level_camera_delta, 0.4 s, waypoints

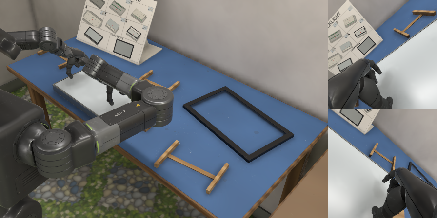R -170 900 1186, 1 100 0, 68 0 73, 47, tips 15 5 123, 15 90 126, 6 44 74, -10 40 66, -21 39 59. L -359 899 1366, 0 100 0, -68 0 -73, 43, tips 15 -6 122, 15 -85 119, 7 -43 74, -10 -40 66, -21 -39 60. Base. Camera 971, 0 63 78, 100 0 0

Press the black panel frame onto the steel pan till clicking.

R572487508500494501477t501519487i501481490m500500498r500500498l500501498 L555484534499486501488t500491487i501507491m500500500r500500500l500500500 B500500500
